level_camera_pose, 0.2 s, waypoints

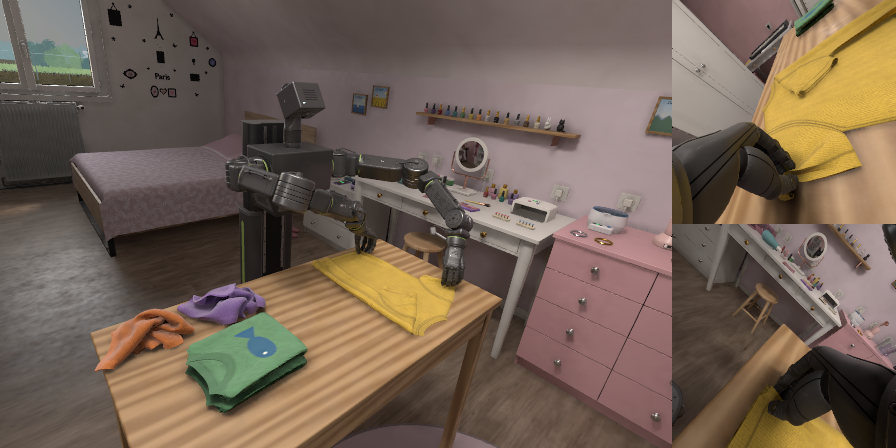R 143 573 1177, 0 100 0, 75 0 67, 6, tips 13 26 105, 18 44 105, 4 45 105, -11 45 102, -23 45 92. L 399 573 991, 0 100 0, 28 0 96, 5, tips 13 -28 105, 18 -46 105, 3 -46 105, -10 -44 102, -24 -46 92. Base. Camera 1387, 3 37 93, 100 -8 0
R536643544500600500575500567006t500500500i500500500m500500500r500500500l500500500 L600643498500600500528500596005t500500500i500500500m500500500r500500500l500500500 B500500500

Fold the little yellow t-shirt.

R536644544500600500575500567000t500506500i500495499m500495499r500494500l500496500 L600644498500600500528500596000t500494500i500505500m500505500r500506500l501506500
